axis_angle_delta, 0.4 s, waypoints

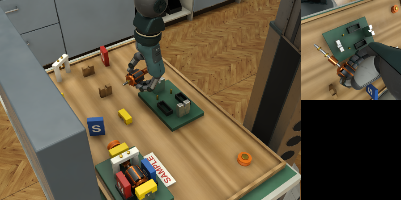R 504 109 99, 47 -43 -77, -45 63 -63, 33, tips 16 23 124, 21 70 125, 4 70 126. Base. Camera 630 792 665, -17 -71 -69, -97 24 -1

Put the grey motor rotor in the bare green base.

position: -4.2 3.3 0.3; rotation: -0.11 0.12 0.99 33.2; gripper: 1.9; thumb: 0.2 2.5 -0.8; index: -0.1 -1.8 -0.5; middle: 0.0 -1.0 -0.3
base: 0.0 0.0 0.0
